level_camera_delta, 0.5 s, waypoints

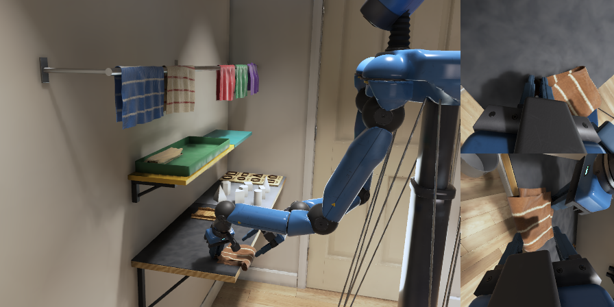R 91 659 1399, -72 67 20, -64 -74 18, 65. L -45 689 1400, -17 88 44, 88 -6 46, 14. Base. Camera 1468, 0 22 98, 100 -2 0

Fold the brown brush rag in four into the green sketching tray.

R500500500 L505502503500500500491 B499500500
